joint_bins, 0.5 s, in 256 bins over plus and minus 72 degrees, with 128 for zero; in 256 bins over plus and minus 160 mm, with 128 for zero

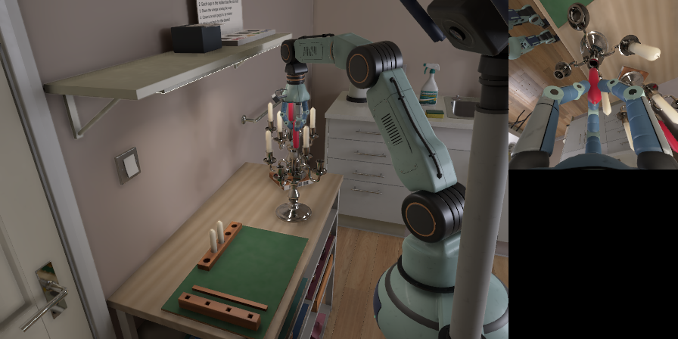R joints 40 27 65 3 84 19, 435 -355 354, -2 1 -100, 50 -86 -2, 15, tips 0 -14 147, 14 8 146, -14 9 146. Torso joints 309. Base. Camera 82 816 775, 37 -82 -43, -92 -39 -4

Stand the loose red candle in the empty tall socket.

126 126 134 128 123 129 1 128 128 128 128 128 128 128 128 128 128 128 128 128
